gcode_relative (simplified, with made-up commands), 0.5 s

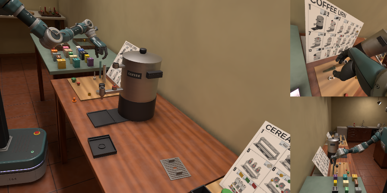R 606 50 174, 0 0 -100, 83 -55 0, 31, tips 15 24 125, 23 70 125, 6 70 125, -10 40 66, -21 39 59. Base. Camera 448 -1479 656, 29 85 -45, 96 -27 12

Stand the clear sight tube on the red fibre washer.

G91 G1 X0.3 Y-0.4 Z-1.7 A-0.1 B0.2 C0.0 S31.1
